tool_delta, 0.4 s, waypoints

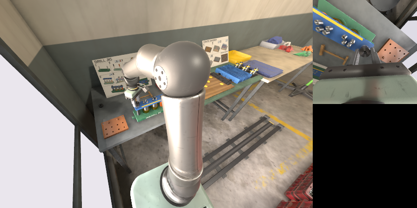R -125 470 461, 0 100 -1, -43 0 -90, 33. Base. Head -22 46. Camera 599, 0 72 69, 100 0 0

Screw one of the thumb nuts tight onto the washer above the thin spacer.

R500499499500500500515 B500500500 E500500
